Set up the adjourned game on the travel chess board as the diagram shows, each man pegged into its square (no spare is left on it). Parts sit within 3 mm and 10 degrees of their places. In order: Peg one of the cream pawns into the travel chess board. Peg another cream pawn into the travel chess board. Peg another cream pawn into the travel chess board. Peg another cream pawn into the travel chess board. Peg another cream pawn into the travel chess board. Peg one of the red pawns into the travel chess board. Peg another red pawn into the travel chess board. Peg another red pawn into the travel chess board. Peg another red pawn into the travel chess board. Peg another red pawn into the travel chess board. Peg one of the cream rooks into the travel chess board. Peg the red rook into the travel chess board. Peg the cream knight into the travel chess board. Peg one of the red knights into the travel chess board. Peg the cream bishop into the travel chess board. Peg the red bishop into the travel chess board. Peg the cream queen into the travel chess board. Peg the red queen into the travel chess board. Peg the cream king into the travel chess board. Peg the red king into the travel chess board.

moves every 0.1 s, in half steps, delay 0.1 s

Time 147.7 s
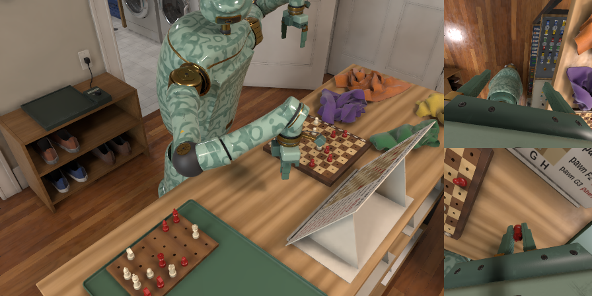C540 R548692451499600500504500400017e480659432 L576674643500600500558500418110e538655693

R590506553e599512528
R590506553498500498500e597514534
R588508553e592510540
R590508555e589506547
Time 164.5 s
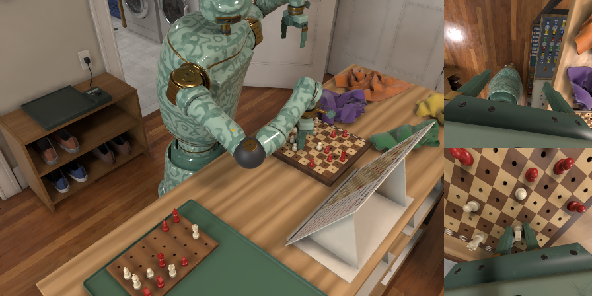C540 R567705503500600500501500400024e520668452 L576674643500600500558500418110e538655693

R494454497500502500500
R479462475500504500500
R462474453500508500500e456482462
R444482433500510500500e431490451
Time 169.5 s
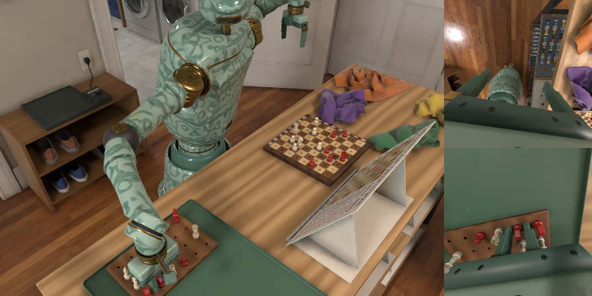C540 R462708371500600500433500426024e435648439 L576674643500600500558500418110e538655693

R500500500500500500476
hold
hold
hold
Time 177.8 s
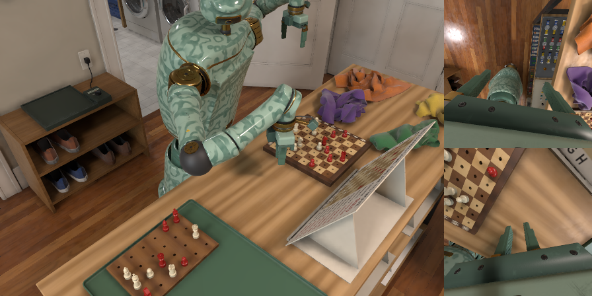C540 R542692465501600500509500400024e481658432 L576674643500600500558500418110e538655693

R410496428500502502500
R410496428
R412498427500502502500
R412498427
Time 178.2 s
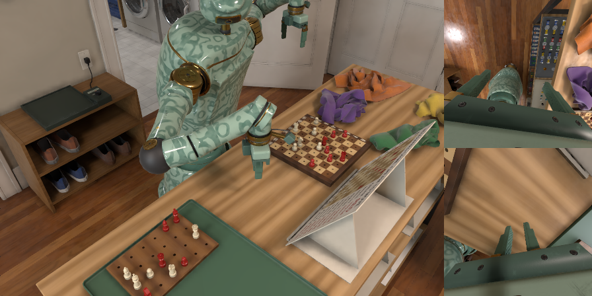C540 R524691449501600500508500400024e455655432 L576674643500600500558500418110e538655693

R412498427
R412498429
R412498429
R412498429500502500500
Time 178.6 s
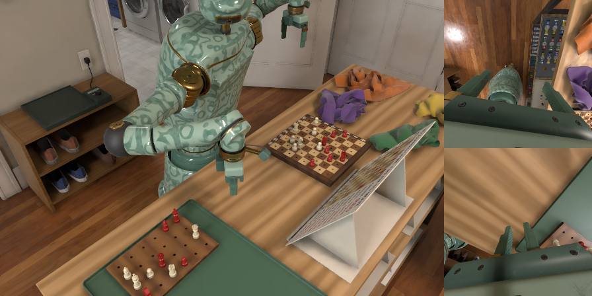C540 R505691433500600500507500400024e434645439 L576674643500600500558500418110e538655693

R414498429
R414500429e457488535
R414500429498502502500e466498528
R412502427
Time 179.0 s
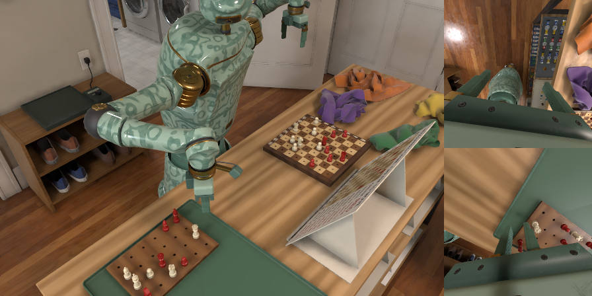C540 R487691417501600501506501400024e421639448 L576674643500600500558500418110e538655693

R412502427
R414502429
R414502429e493508505
R414502427500502500500e500514498
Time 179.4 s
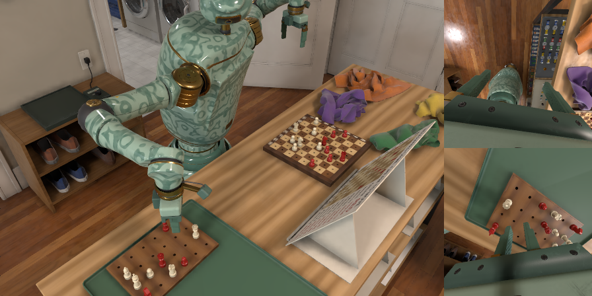C540 R468691401500600500505500400024e417639452 L576674643500600500558500418110e538655693

R416504427e509514489
R422504432498502502500e514516484
R427504439
R444502451
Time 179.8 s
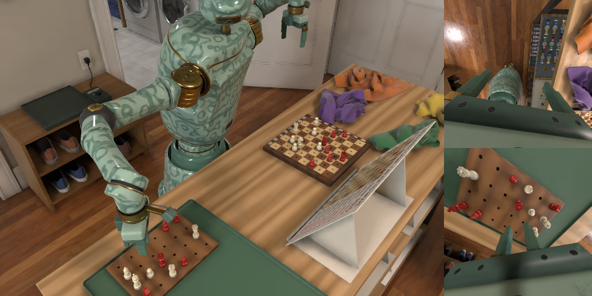C540 R448692384501600501504501400024e419642449 L576674643500600500558500418110e538655693

R460502465
R482500482
R495500493
hold
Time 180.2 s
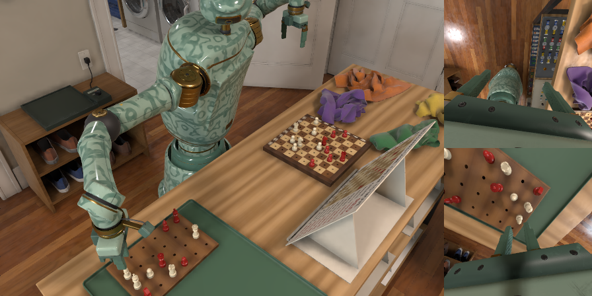C540 R440693378500600501504501400024e422643447 L576674643500600500558500418110e538655693

hold
hold
hold
hold
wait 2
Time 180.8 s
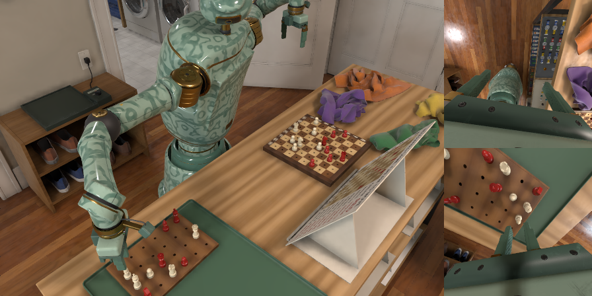C540 R440693378500600500504500400024e422643447 L576674643500600500558500418110e538655693

R500522498
R498546498
R498558498
R500554500
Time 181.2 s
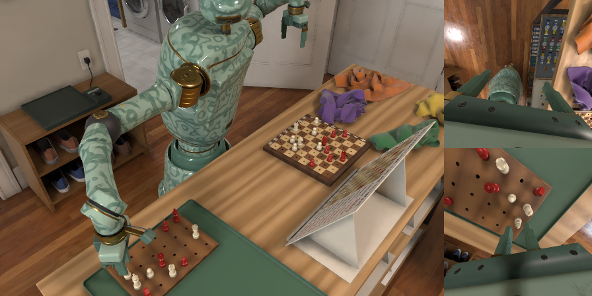C540 R440701377500600500504500400024e422644447 L576674643500600500558500418110e538655693

R500538502
R500524502
R500514500
R500506500
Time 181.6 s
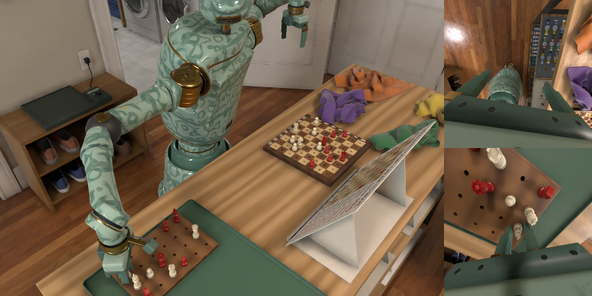C540 R440707377500600500504500400024e422645447 L576674643500600500558500418110e538655693

hold
hold
R500500500500500500476
R500500500
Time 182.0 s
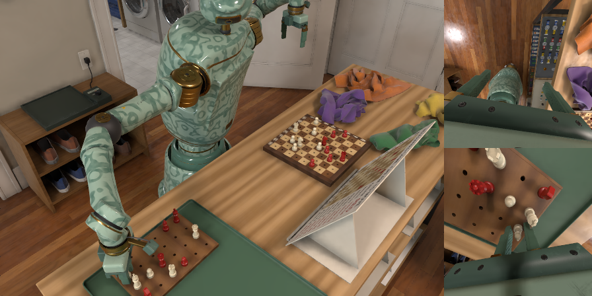C540 R440708377500600500504500400024e422645447 L576674643500600500558500418110e538655693

hold
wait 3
R500486500
R500470500
R500442500
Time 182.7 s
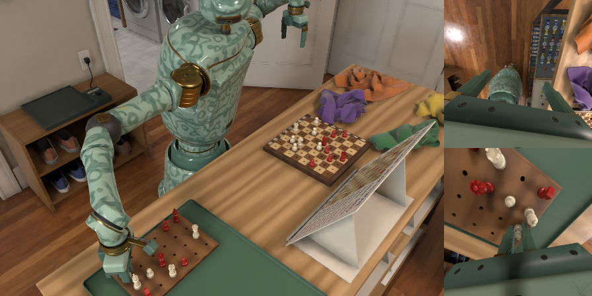C540 R440707377500600500504500400016e422645447 L576674643500600500558500418110e538655693

R503422504e498494502
R522438519
R544466538
R564486554
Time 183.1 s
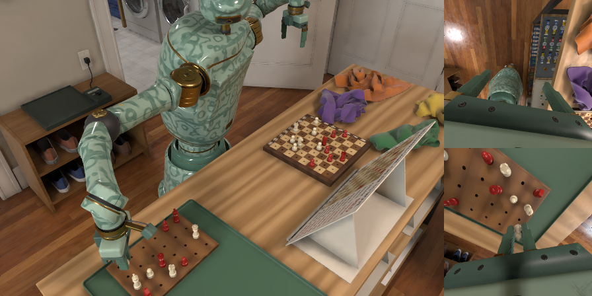C540 R442694379500600500504500400016e421643448 L576674643500600500558500418110e538655693

R578492566
R584494571502498498500
R582494573e495494505
R584494573e500498502
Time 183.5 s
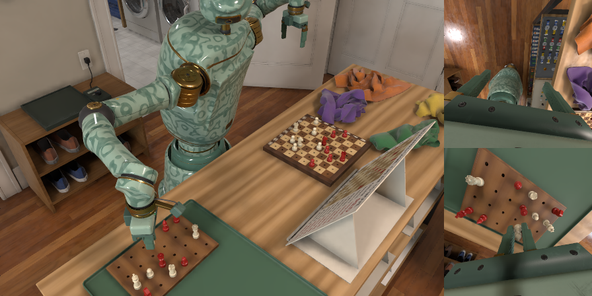C540 R458691392499600499504499400016e417640452 L576674643500600500558500418110e538655693

R582494573e504496497
R582496573502498498500e511492491
R582496573e518498484
R583498575e523504479
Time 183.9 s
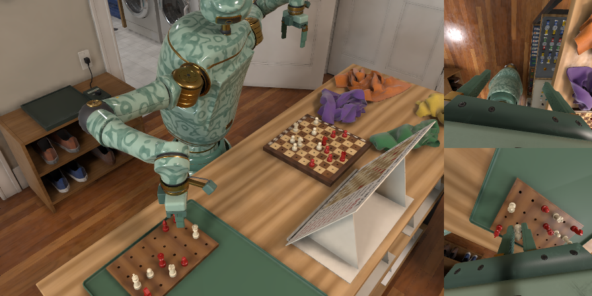C540 R475690407500600499505499400016e418639451 L576674643500600500558500418110e538655693

R581498575e529506473
R579498576502498500500e536514468
R579498576
R581500575
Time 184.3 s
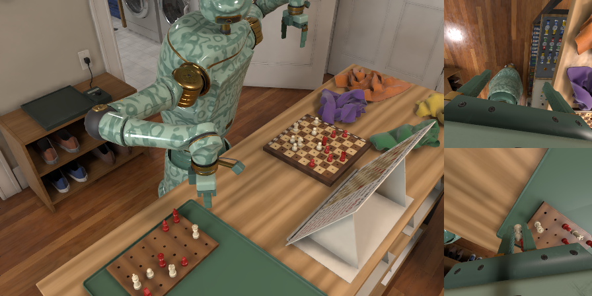C540 R492689423500600499506499400016e424640446 L576674643500600500558500418110e538655693

R579500574
R579500576500498498500
R577500576
R577500574
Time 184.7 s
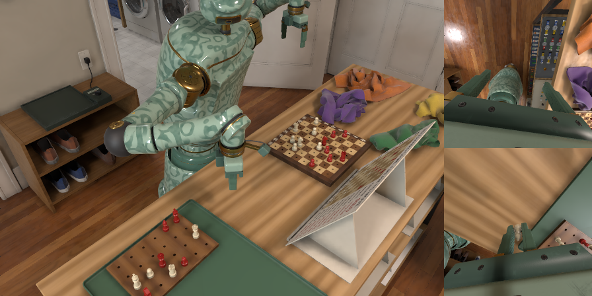C540 R509689439500600500507500400016e439648437 L576674643500600500558500418110e538655693

R577500574
R575500576500498500500
R575500578e614510490
R575502576e609496497
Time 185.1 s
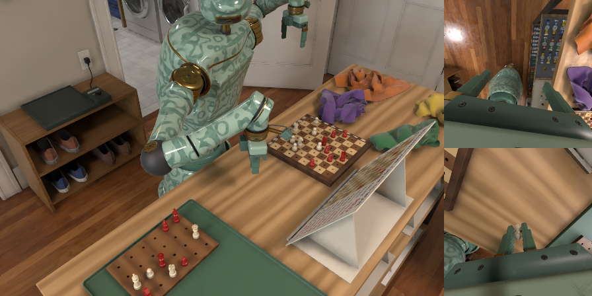C540 R528690458500600500508500400016e468658431 L576674643500600500558500418110e538655693

R575502576
R573502578
R573502578e604488521
R573504578500498498500
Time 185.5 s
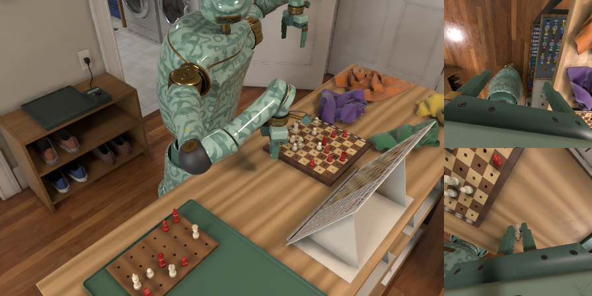C540 R542690473499600499508499400016e487657433 L576674643500600500558500418110e538655693

R573504578
R573504578
R573504580502500498500e592506552
R573506580e589510559
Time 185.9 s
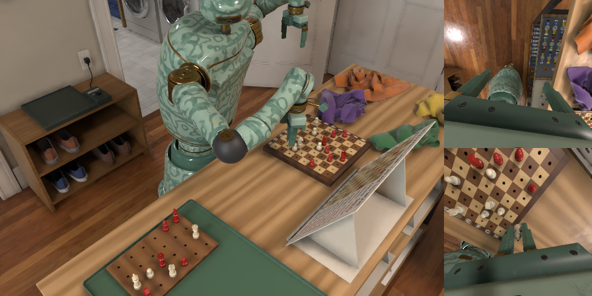C540 R558691490499600499509499400016e509654441 L576674643500600500558500418110e538655693

R573506580e583508565
R573508580e576510570
R571512579502498498500
R567516577
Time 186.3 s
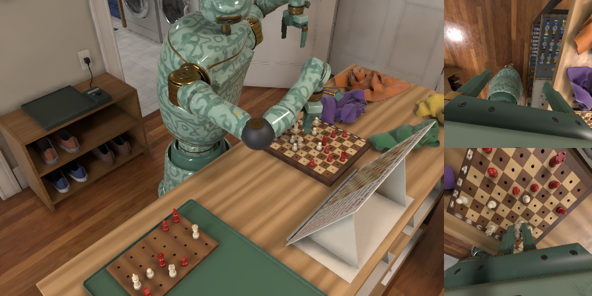C540 R573692507499600499510499400016e527655456 L576674643500600500558500418110e538655693

R562514570
R548512554500500496500e535516559
R534508538e523516543
R518504518
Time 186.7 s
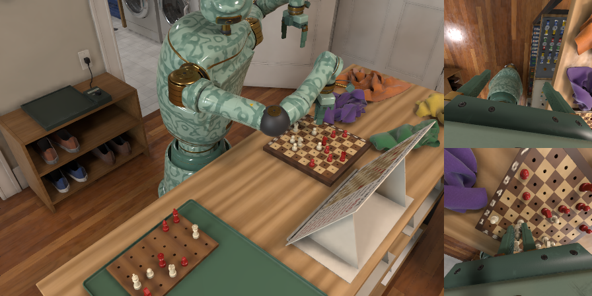C540 R586695523499600499511499401016e538657472 L576674643500600500558500418110e538655693

hold
hold
hold
R500500500
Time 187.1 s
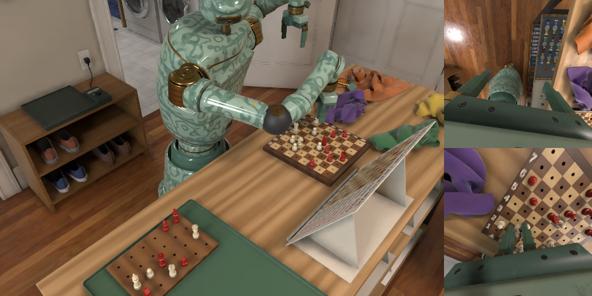C540 R588696525500600500511500401016e540658474 L576674643500600500558500418110e538655693

hold
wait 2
R498526502
R498548502
R498544500
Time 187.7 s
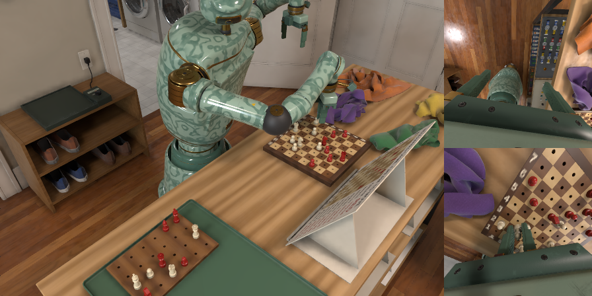C540 R588700525500600500510500401016e539662475 L576674643500600500558500418110e538655693

R500526500
R500518502
R498518502
R500516500
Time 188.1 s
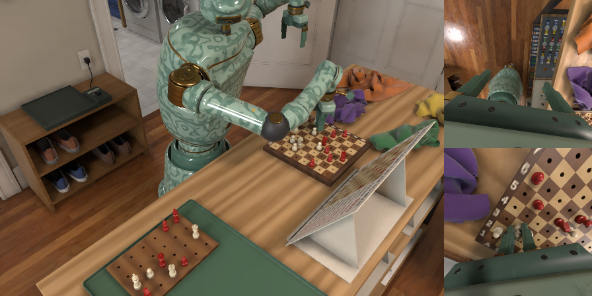C540 R588705525500600499510500401016e539665475 L576674643500600500558500418110e538655693

R500504500
hold
hold
R500502500500500500510
R500502500500500500508
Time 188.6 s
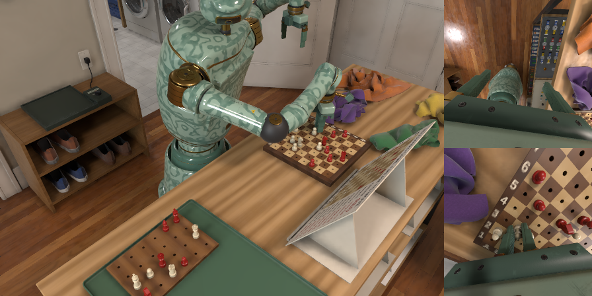C540 R588707525500600500510500401016e538666475 L576674643500600500558500418110e538655693

hold
hold
hold
hold
R500484500
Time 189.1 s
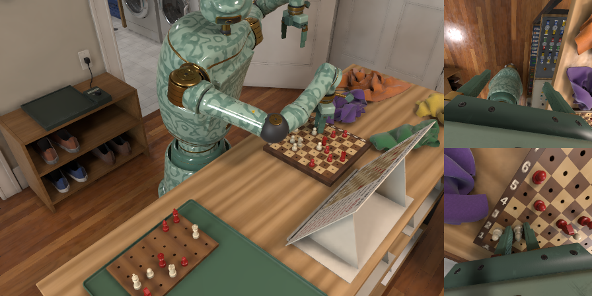C540 R588707525500600500511500401024e538666475 L576674643500600500558500418110e538655693

R500464500e504480500
R500450500
R497448496
R481458475
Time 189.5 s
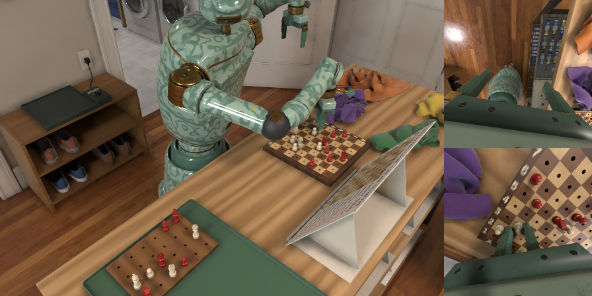C540 R588701525500600500510500401024e539662475 L576674643500600500558500418110e538655693

R462472449
R445482427
R434488415e438498418
R428490411500502502500e427502418
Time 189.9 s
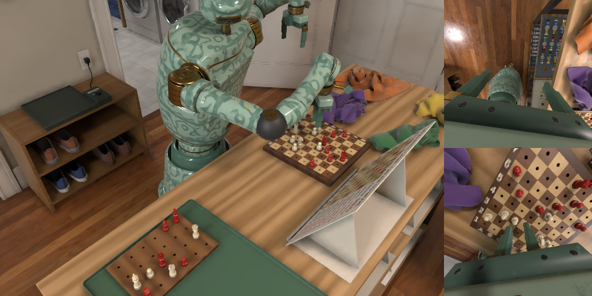C540 R579694513501600500511500401024e530657459 L576674643500600500558500418110e538655693

R426492410e421498422
R426492412500502502500e416496429
R424494414e407496434
R422494416500502502500e402496442
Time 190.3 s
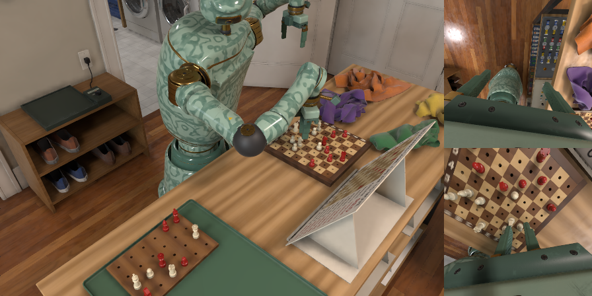C540 R564692494501600500509500400024e512656443 L576674643500600500558500418110e538655693

R420494415e397498449
R418496417e391498456
R415496419500502502500e387498466
R415496421e386498476
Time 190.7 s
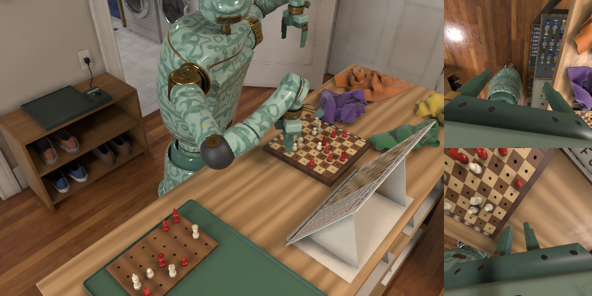C540 R550691478501600500509500400024e495656435 L576674643500600500558500418110e538655693

R415498423
R411498424500502502500
R410498426
R410498428
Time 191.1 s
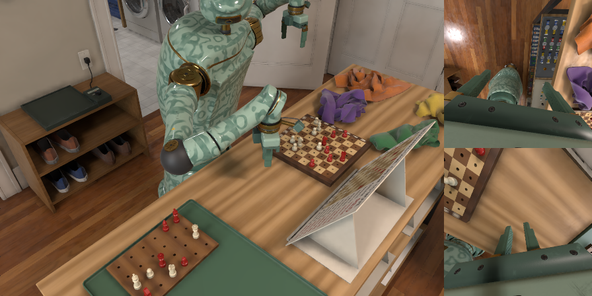C540 R532690461501600500507500400024e469656431 L576674643500600500558500418110e538655693

R408500430500502502500
R406500432
R406500432
R407502434
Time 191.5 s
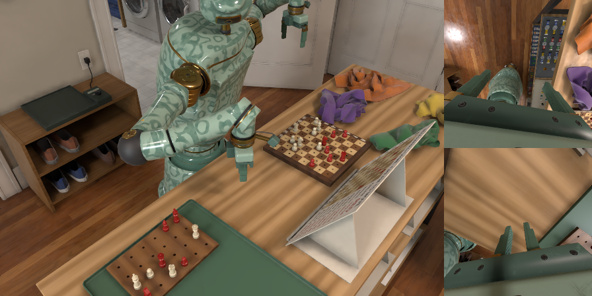C540 R512690445501600500506500400024e442649436 L576674643500600500558500418110e538655693

R405502436500502502500
R403502440e422474559
R402502442500502500500e432484558
R402504442e441492555
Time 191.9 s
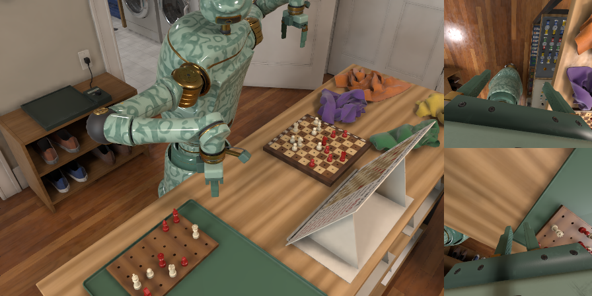C540 R492691431500600500505500400024e422641448 L576674643500600500558500418110e538655693

R402504444e454494549
R407506450e463502542
R415506455498502502500e469504536
R432504465e479506526
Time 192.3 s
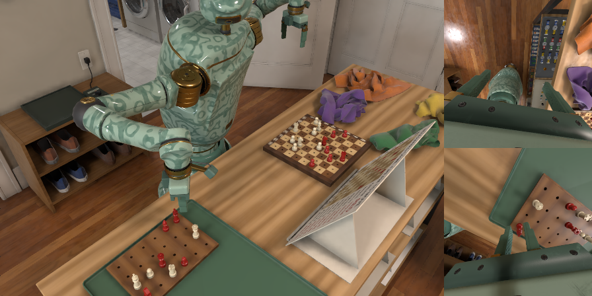C540 R469692418500600501505500400024e409640460 L576674643500600500558500418110e538655693

R453504476e488506515
R477502487
R493500495
hold
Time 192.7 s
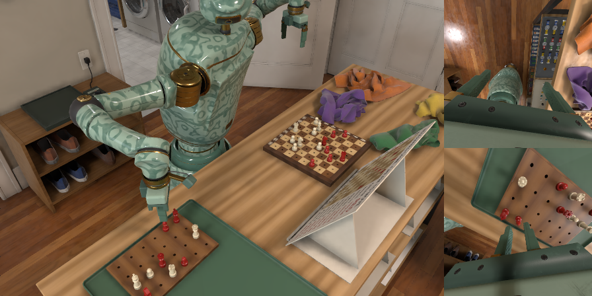C540 R460693413500600500504500400024e407641462 L576674643500600500558500418110e538655693

hold
hold
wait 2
R498522502
R496546501
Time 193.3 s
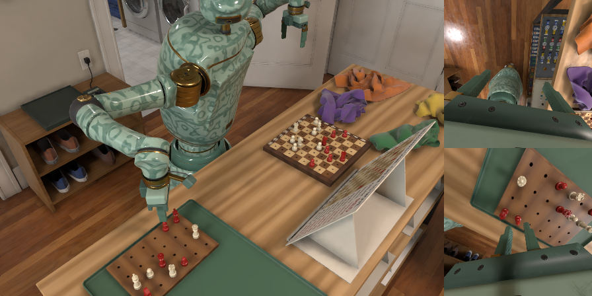C540 R460695413500600500504500400024e407642462 L576674643500600500558500418110e538655693

R496556501e498524500
R498554500
R500540500
R500526502
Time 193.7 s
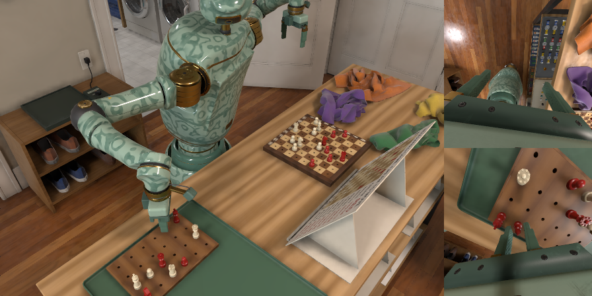C540 R460705413500600500504500400024e407645462 L576674643500600500558500418110e538655693

R500514502
R498506500
hold
hold
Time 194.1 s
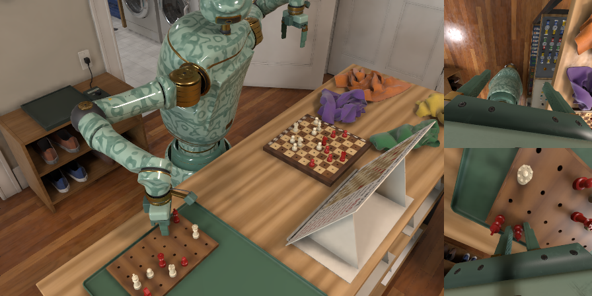C540 R460708413500600500504500400024e407646462 L576674643500600500558500418110e538655693

R500498500500500500476
hold
hold
hold
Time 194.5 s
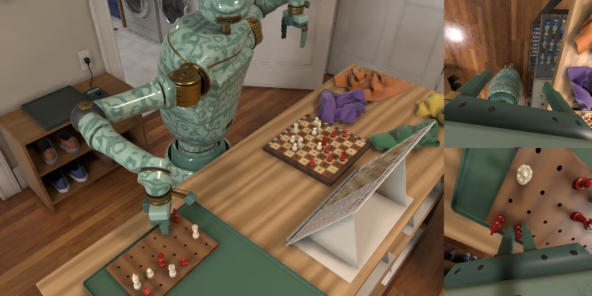C540 R460708413500600500504500400016e407646462 L576674643500600500558500418110e538655693

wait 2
R500488500
R500468500
R500434500e500486502
R504410502
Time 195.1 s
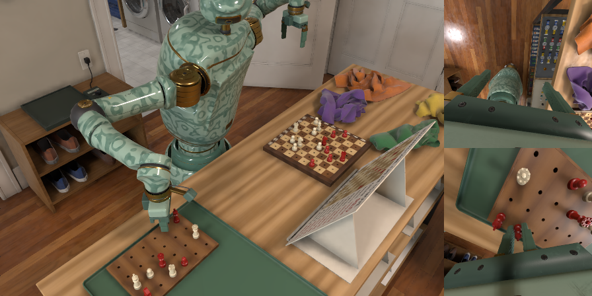C540 R460703413500600500504500400016e407645462 L576674643500600500558500418110e538655693

R524428515
R549462530
R573484543
R586492553e528498465
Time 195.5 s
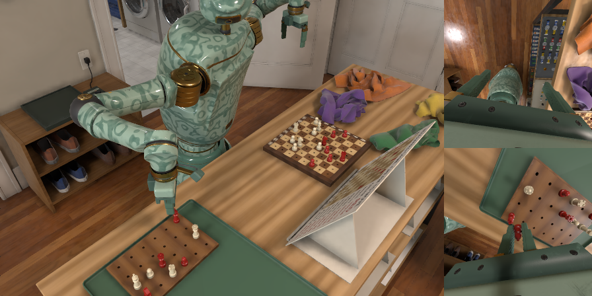C540 R467690418499600499504499400016e408640461 L576674643500600500558500418110e538655693

R592496556
R594496556
R594498556
R592498556
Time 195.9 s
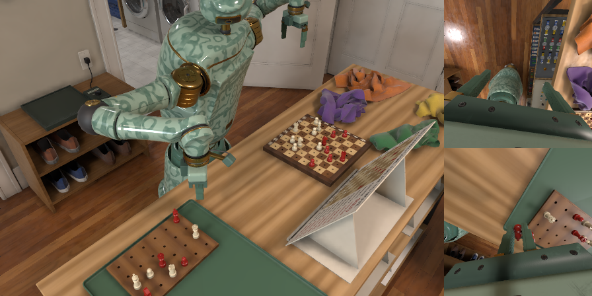C540 R487689430499600499504499400016e417639452 L576674643500600500558500418110e538655693

R592498556
R592498554
R594500554
R594500554
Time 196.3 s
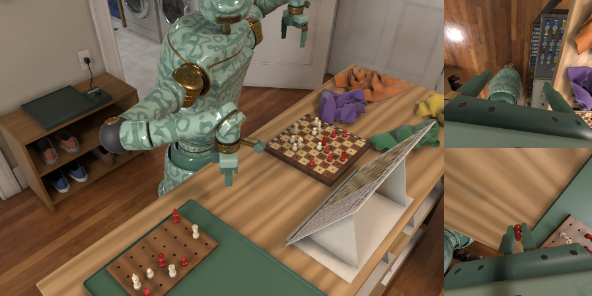C540 R509689443499600500504500400016e439648437 L576674643500600500558500418110e538655693

R592500556e620554460
R592500556e620536473
R592500554
R594502556
